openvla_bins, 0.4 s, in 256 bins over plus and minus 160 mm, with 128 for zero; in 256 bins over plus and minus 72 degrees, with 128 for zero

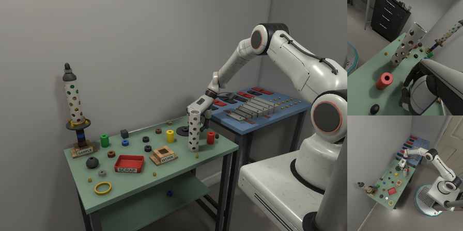R 133 89 1189, 0 91 42, -87 21 -45, 0, tips 24 52 154, 26 80 156, 9 61 97, -14 57 87, -30 57 78. Base. Camera 1330, 0 -91 -42

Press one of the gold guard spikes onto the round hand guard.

85 120 140 128 151 139 0 129 128 128 128 129 128 128 128 124 128 129 124 127 129 125 128 128 128
